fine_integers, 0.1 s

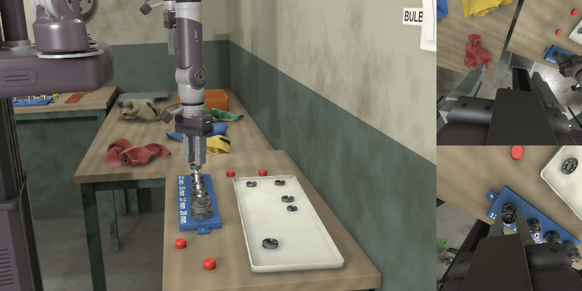R 346 -18 73, 0 0 -100, 59 -81 0, 28. L 361 250 332, 0 0 -100, 0 -100 0, 94. Base. Camera 82 -1241 473, 25 93 -28, 96 -27 -4
34627,-1751,7308,29888,9655,-9,2758,36126,25015,33179,-31379,2,-56,9400,0,0,0

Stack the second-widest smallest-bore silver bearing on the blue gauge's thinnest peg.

34548,-1786,7335,29890,9652,0,1922,36086,25012,33186,-31368,2,-76,9400,1,4,1
